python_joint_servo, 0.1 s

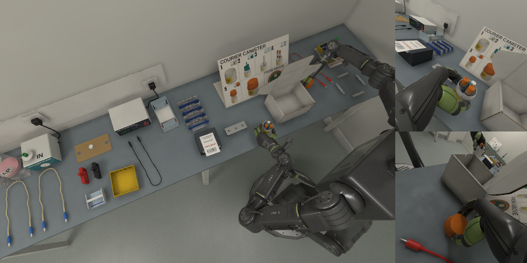R joints 63 50 -72 41 117 -85 -107, 497 -414 41, -1 -1 -100, -1 100 -1, 49, tips 15 12 124, 24 77 125, 6 77 125, -10 41 58, -21 41 52. L joints 25 39 -68 128 -20 -65 138, 422 31 110, 44 -73 -52, -85 -53 2, 48, tips 15 -16 124, 24 -78 125, 6 -78 125, -10 -43 56, -22 -42 51. Torso joints 452. Base. Camera 264 553 1183, 32 -20 -93, -62 -79 -4
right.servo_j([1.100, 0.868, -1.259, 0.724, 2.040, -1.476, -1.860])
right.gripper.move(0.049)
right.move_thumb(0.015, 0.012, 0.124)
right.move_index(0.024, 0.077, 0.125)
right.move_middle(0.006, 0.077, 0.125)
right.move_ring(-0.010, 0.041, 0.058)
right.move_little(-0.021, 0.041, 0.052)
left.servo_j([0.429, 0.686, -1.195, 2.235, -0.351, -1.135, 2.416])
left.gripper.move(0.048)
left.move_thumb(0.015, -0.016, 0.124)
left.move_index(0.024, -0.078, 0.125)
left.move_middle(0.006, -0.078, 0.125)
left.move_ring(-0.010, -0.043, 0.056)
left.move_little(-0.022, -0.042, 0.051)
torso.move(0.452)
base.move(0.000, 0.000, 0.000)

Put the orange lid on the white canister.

right.servo_j([1.100, 0.922, -1.248, 0.776, 2.043, -1.492, -1.863])
right.gripper.move(0.035)
right.move_thumb(0.017, 0.043, 0.118)
right.move_index(0.022, 0.061, 0.122)
right.move_middle(0.006, 0.061, 0.121)
right.move_ring(-0.010, 0.042, 0.057)
left.servo_j([0.450, 0.680, -1.184, 2.249, -0.317, -1.155, 2.395])
left.gripper.move(0.033)
left.move_thumb(0.019, -0.056, 0.111)
left.move_index(0.022, -0.057, 0.121)
left.move_middle(0.005, -0.058, 0.120)
